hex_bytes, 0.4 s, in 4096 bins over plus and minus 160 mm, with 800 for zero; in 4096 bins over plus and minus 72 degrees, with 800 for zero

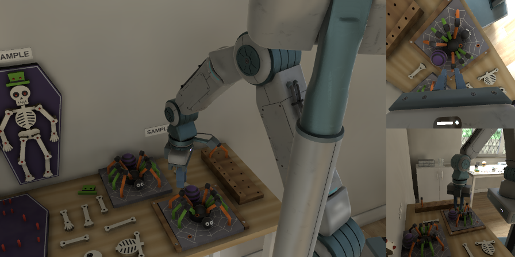R -17 728 901, 1 100 -2, -21 -2 -98, 19. Base. Camera 846, 1 52 85, 100 -2 0

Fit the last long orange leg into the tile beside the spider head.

8BE5BE7A28057FF3E8D49800800800
